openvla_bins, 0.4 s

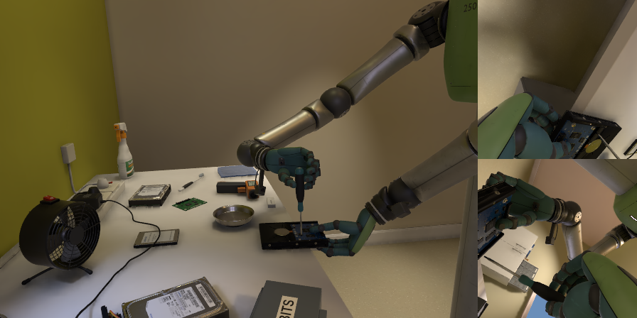R 133 53 708, -2 32 -95, 100 -8 -4, 13, tips 14 31 126, 21 58 124, 4 59 124, -12 66 122, -27 70 109. L 182 183 770, -95 3 30, -5 -100 -5, 11, tips 16 -30 126, 22 -57 124, 4 -54 121, -12 -53 120, -28 -62 109. Camera 373, -4 -97 -24

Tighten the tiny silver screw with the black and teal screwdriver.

128 129 128 131 127 132 0 128 128 128 128 128 128 128 128 128 128 128 128 128 128 128 128 128 128 128 128 128 0 129 128 127 128 128 128 128 128 128 128 128 128 128 128 128
